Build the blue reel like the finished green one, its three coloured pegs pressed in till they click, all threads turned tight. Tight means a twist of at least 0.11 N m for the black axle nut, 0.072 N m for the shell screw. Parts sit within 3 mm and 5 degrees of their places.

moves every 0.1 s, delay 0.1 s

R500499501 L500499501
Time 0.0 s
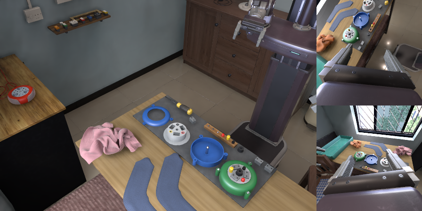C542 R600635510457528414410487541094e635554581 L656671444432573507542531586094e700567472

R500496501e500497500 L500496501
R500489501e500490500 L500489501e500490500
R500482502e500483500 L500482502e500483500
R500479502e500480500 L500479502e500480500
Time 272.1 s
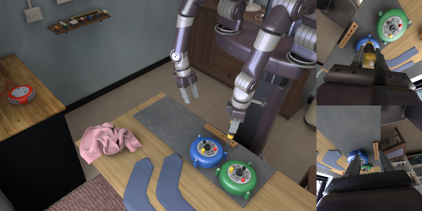C542 R545706492530590468573500568053e544588522 L582695435499600500453500412032e606574451

L501503500499560500500
L501503500499559500500
L502503501498559500500
L502503501499559500500
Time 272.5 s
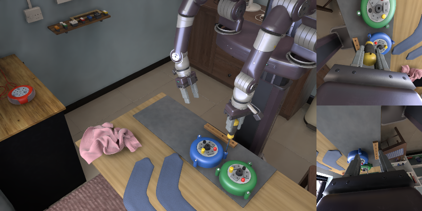C542 R545706492530590468573500568053e544588522 L582695435500600501402500482032e606574451

L501503500499559500500
L501502500499555500500
L502499500499535500500
L502497500500509501500
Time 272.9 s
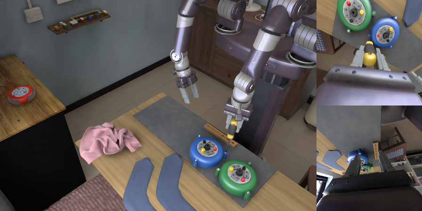C542 R545706492530590468573500568053e544588522 L582695435500600500420500559032e606574452

L501496500500478501500
L501497501500453500500
L500498501501444500500
L500499501501442500500
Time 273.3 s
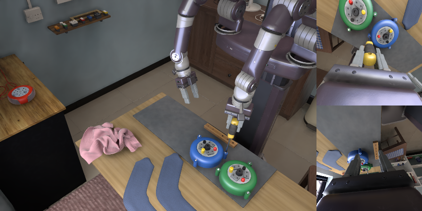C542 R545706492530590468573500568053e544588522 L582694435499600500405500531032e607573452

L501499500500442500500
L501499500500442500500
L501499501501442500500
L501499501501442501500
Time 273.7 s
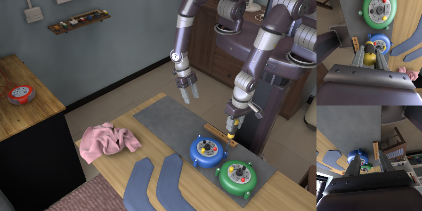C542 R545706492530590468573500568053e544588522 L582694435500600500423500436032e607573452

L501499500500442501500
L501499500501442500500
L500499501501442500500
L501499501501442500500
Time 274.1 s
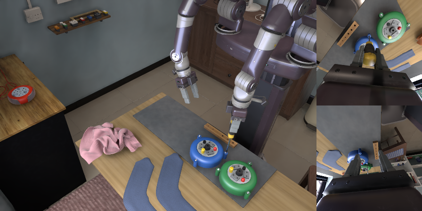C542 R545706492530590468573500568053e544588522 L582694435500600500502500400032e607573452

L501499500501443501500
L501499500500442501500
L501499501500442500500
L501499501501442500500
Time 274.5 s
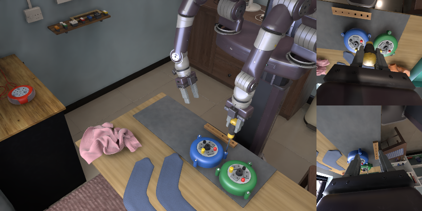C542 R545706492530590468573500568053e544588522 L582694434500600500579500439032e606573452

L501499501501442501500
L501500500501442501500
L501500500501442500500
L501499501500442500500
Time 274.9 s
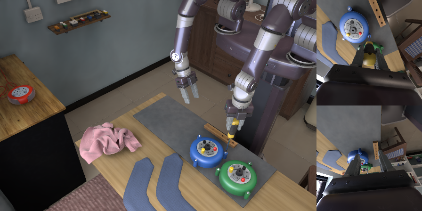C542 R545706492530590468573500568053e544588522 L582694434499600501597500523032e606573451

L501499501500443500500
L501499501500446501500
L501502500500466501500
L501505500500489500500
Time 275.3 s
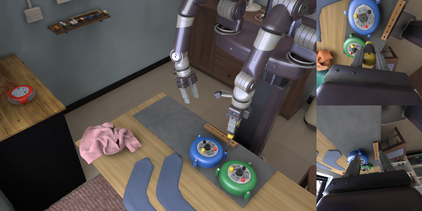C542 R545706492530590468573500568053e544588522 L582694435499600500550500587032e606574451

L501504501
hold
hold
L501503500500525500500
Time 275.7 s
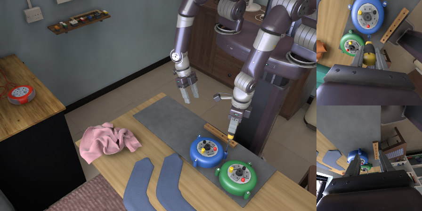C542 R545706492530590467573500568053e544588522 L582695435500600499546501589032e606574451

L501503500500550500500
L501503501500558500500
L501503501500559500500
L501503501499560500500
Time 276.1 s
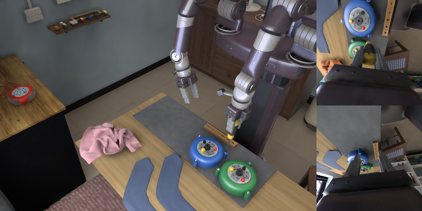C542 R545706492530590468573500568053e544588522 L582695435499600500592501538032e606574451

L501503501499559500500
L501503501500559499500
L501503500500559499500
L501503501500559500500
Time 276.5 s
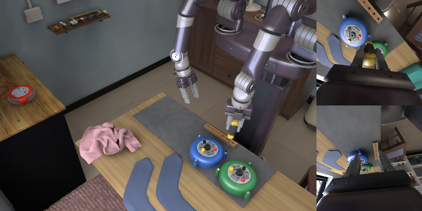C542 R545706492530590468573500568053e544588522 L582695435500600500588500452031e606574451

L501503501499559500500
L501503501499560500500
L501503501499559500500
L502503501499559500500
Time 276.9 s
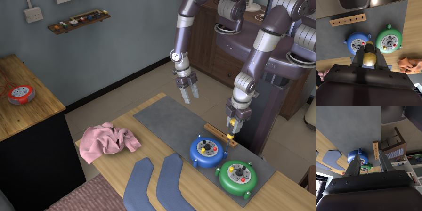C542 R545706492530590468573500568053e544588522 L582695435499600500528500404031e606574451

L502503501499559500500
L501503500499559499500
L501503500499560499500
L502503500499560500500
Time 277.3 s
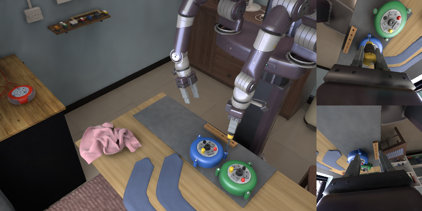C542 R545706492530590467573500568053e544588522 L582695435500600500434500425031e606574451

L502503501499559500500
L502503500499559500500
L502503500499559500500
L501503500499559500500
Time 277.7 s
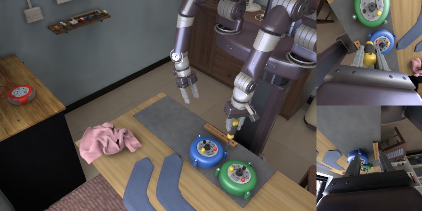C542 R545706492530590468573500568053e544588522 L582695435500600500400500505031e606574451

L501502500499555500500
L501499501499534500500
L502497501499509501500
L501496500500478501500
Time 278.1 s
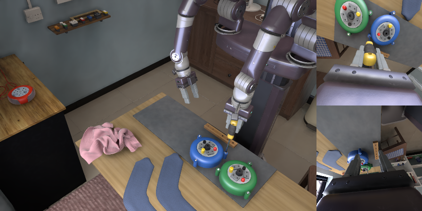C542 R545706492530590468573500568053e544588522 L582695435500600500421500561031e606574452

L501497500501454500500
L501498501501444500500
L500499501500442500500
L500499500500442500500
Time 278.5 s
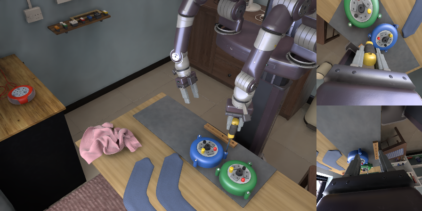C542 R545706492530590468573500568053e544588522 L582694435500600500400500498031e606573452

L501499500501442500500
L501499501501442501500
L501499501500442501500
L501499501501443500500
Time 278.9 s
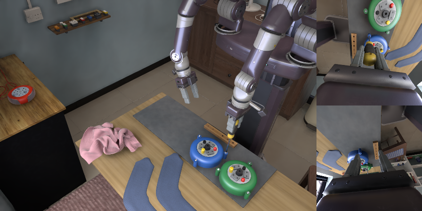C542 R545706492530590468573500568053e544588522 L582694435499600500439500421031e607573452

L501499500501442500500
L501499500501442500500
L501499501501442500500
L501499501500442501500
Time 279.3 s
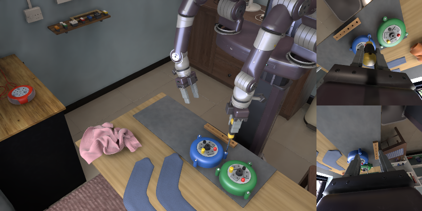C542 R545706492530590468573500568053e544588522 L582694435500600500524500403031e606573452

L501500500500442501500
L501499500501442500500
L501499501501442500500
L501499501500442501500
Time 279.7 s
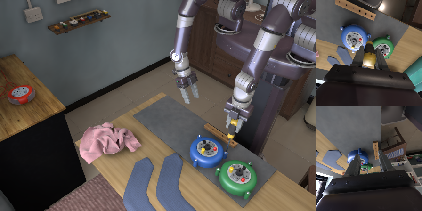C542 R545706492530590468573500568053e544588522 L582694434500600500585500448031e606573452

L501499501500442501500
L501499501501442501500
L501499500501442500500
L501499500501442500500
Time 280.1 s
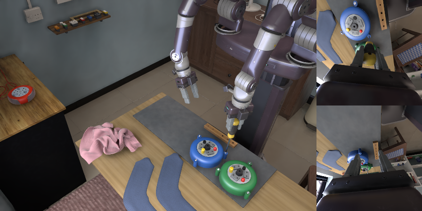C542 R545706492530590468573500568053e544588522 L582694435500600500590500545031e606573451

L501500501500447501500
L501503501500467501500
L501505501500489500500
L501504501
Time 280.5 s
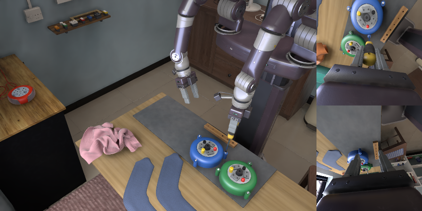C542 R545706492530590468573500568053e544588522 L582695435499600500546501589031e606574451

hold
hold
L501503500500520500500
L501503500500541500500
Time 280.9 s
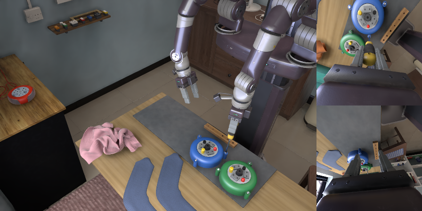C542 R545706492530590468573500568053e544588522 L582695435500600500550500587031e606574451

L501502501500548500500
L501502501499548500500
L501502501499548500500
L501502500500549500500
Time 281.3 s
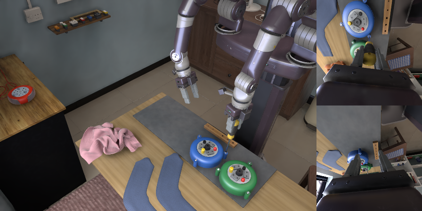C542 R545706492530590468573500568053e544588522 L582695435499600500594501533031e606574451

L501502500500549499500
L501502501499548500500
L501502501499549500500
L501502501499548500500
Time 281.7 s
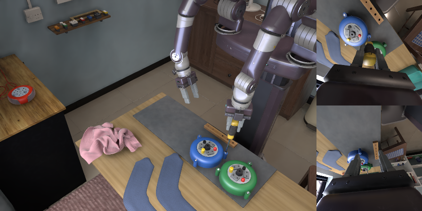C542 R545706492530590468573500568053e544588522 L582695435499600500592501461031e606574451

L501502501500542500500
L501502500500537500500
L501502500500535500500
L501502501499534500500
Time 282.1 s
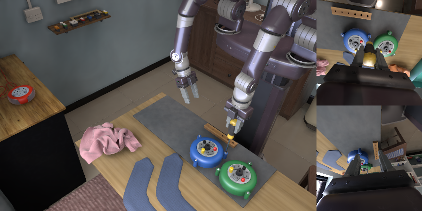C542 R545706492530590468573500568053e544588522 L582695435499600500553501415031e606574451

L501502501499534500500
L501502501500535500500
L501502500500535500500
L501502501500534500500
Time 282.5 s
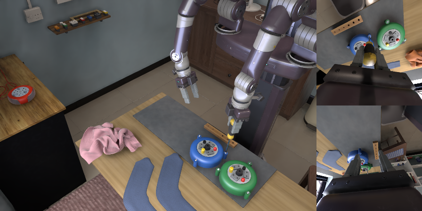C542 R545706492530590468573500568053e544588522 L582695435499600500504500400031e606574451

L501502501499534500500
L501502501499533500500
L501502500500525500500
L501499500500490500500
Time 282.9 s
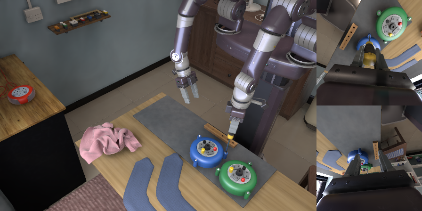C542 R545706492530590467573500568053e544588522 L582695435499600500458500409031e606574451

hold
hold
hold
hold
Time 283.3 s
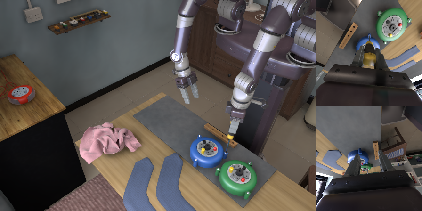C542 R545706492530590468573500568053e544588522 L582695435500600500470500405031e606574452

L501501501
L501502500500501500500
L501502500500506500500
L501502500500510500500
L501502501500508500500
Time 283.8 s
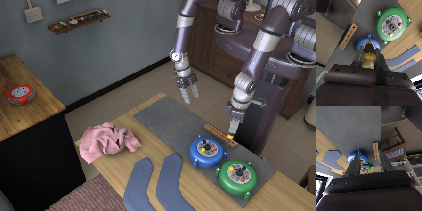C542 R545706492530590468573500568053e544588522 L582695435500600500465500406031e606574451

hold
hold
L501502500500505500500
L501502500500508500500
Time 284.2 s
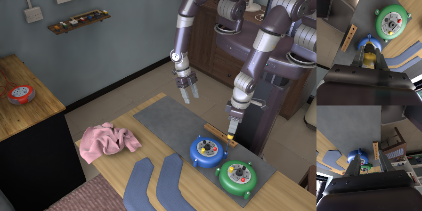C542 R545706492530590468573500568053e544588522 L582695435500600500459500409031e606574451

L501502501500506500500
hold
hold
hold
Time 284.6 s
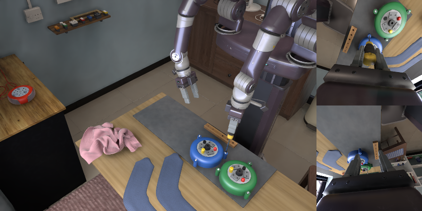C542 R545706492530590468573500568053e544588522 L582695435500600500454500411031e606574452

L502493500
L501485500500499501500
L498483499500486500500
L494486499500472500500
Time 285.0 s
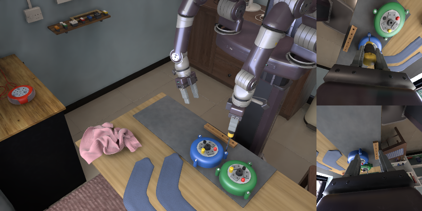C542 R545706492530590468573500568053e544588522 L581691434500600500462500408031e608571453

L490490498501461500500
L487493496501453501500
L486496495500450501500
L487497496501449500500
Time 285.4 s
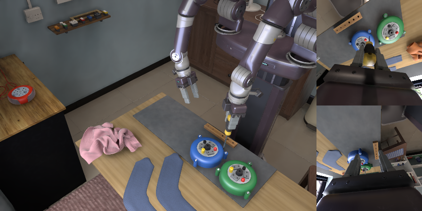C542 R545706492530590468573500568053e544588522 L577688433500600500519500402031e607570453

L487497496501449501500
L487498496500449501500
L486498496500449501500
L486499496501448501500
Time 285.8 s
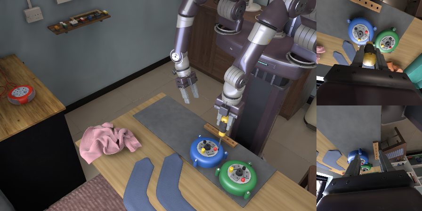C542 R545706492530590468573500568053e544588522 L569687431500600500588500453031e604573453

L486500496501448501500
L486500496500449501500
L486500496500449500500
L486500496501449501500
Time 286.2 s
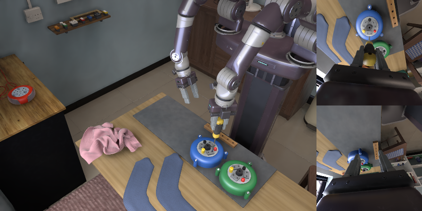C542 R545706492530590468573500568053e544588522 L562687428500600500595500530031e600576452

L486501496501448501500
L485501495500448501500
L484502495500449500500
L485502495500450500500
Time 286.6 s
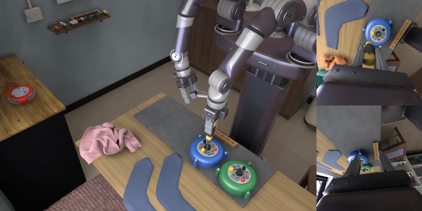C542 R545706492530590468573500568053e544588522 L555689426500600500545500589031e597581451

L485502495500453501500
L486503496500459501500
L488504496500470501500
L490504497500480501500
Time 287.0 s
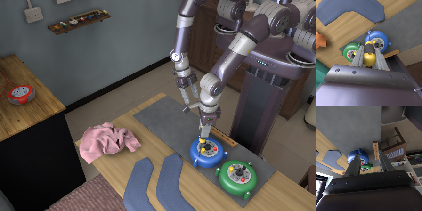C542 R545706492530590468573500568053e544588522 L550690424500600500490500600031e594585450

L495502499500490500500
L499500500
hold
hold
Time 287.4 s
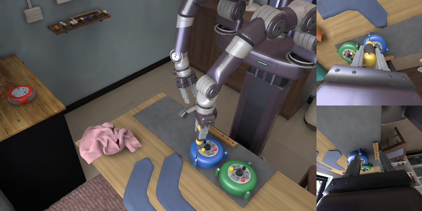C542 R545706492530590468573500568053e544588522 L547691423500600500477500597031e593588449

L502501501
L502504501
L502505501
L502504500500499500500
L502502500
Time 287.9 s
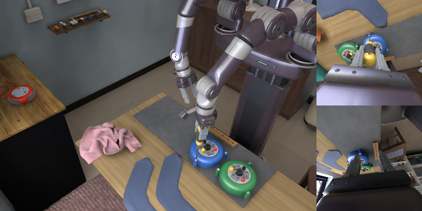C542 R545706492530590468573500568053e544588522 L547693423500600500477500597031e592589449

L501500501
L501499501
hold
L501499500500504500500
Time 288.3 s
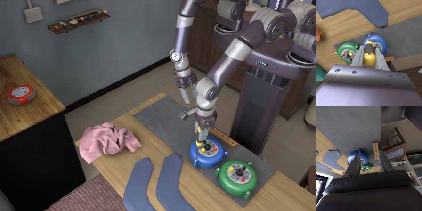C542 R545706492530590468573500568053e544588522 L547694423500600500476500597031e592589449

L501500500499525500500
L501501500499546500500
L502501500499555500500
L502501500500557500500
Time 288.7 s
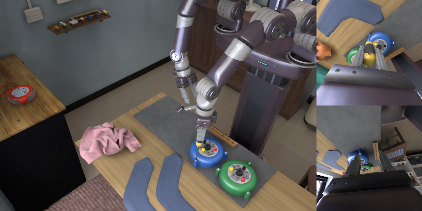C542 R545706492530590468573500568053e544588522 L547694423500600500534500594031e592589449

L501501500500557500500
L501501500499557500500
L501501500499557500500
L501500500499557499500
